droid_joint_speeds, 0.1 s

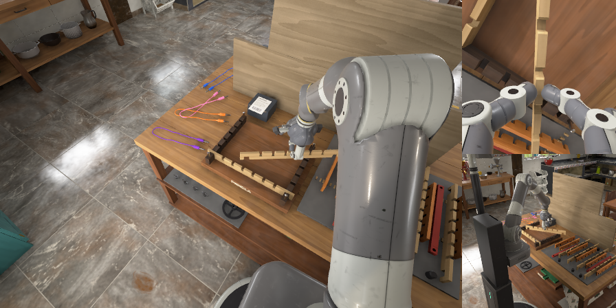R joints -32 36 -11 99 -2 48 -27, 594 238 161, 6 3 -100, 86 51 7, 4, tips 0 -15 175, 30 97 176, 0 13 178, -30 95 176. Torso joints 832. Base. Camera 5 193 872, 52 28 -81, 48 -88 0

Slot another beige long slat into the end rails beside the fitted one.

[-0.50, 0.04, -0.22, -0.01, 0.06, 0.01, 0.99, 1.00, 0.000, 0.000, 0.000, 0.000, 0.000, 0.000, 0.000, 0.000, 0.000, 0.000, 0.000, 0.000, 0.000, 0.000, 0.000, 0.00]
